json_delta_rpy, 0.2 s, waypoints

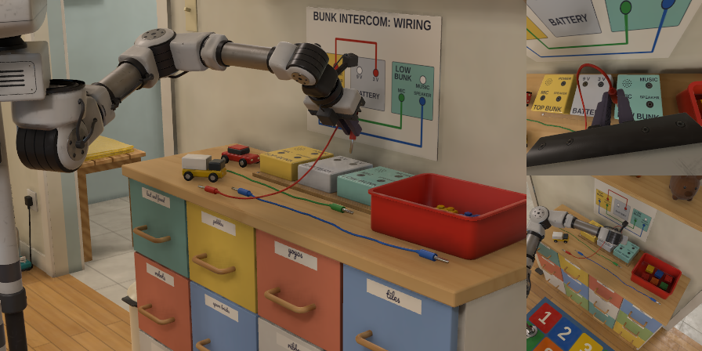R 843 129 155, 53 48 -70, 67 -74 0, 13. Camera 355 -1615 548, 16 95 -26, 98 -17 -2

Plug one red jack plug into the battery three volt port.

{"arm": {"position": {"x": 9.0, "y": 61.5, "z": -17.0}, "rotation": {"roll": 8.4, "pitch": -8.7, "yaw": -12.2}, "grip": 0.00}}
